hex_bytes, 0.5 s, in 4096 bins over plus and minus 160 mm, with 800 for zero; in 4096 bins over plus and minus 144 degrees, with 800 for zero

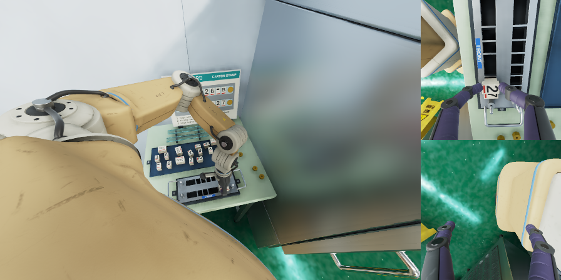R 210 928 -297, 0 100 0, -73 0 68, 126, tips 0 -74 146, 0 74 147. L 46 615 243, 0 100 0, -20 0 98, 27, tips 0 22 145, 0 -22 146. Base. Head 43 50. Camera 1524, 0 77 64, 100 0 0

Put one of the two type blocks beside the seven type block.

8008008008008008000008008008008008008008057F2883800800800E83800800800800800800800800800800800
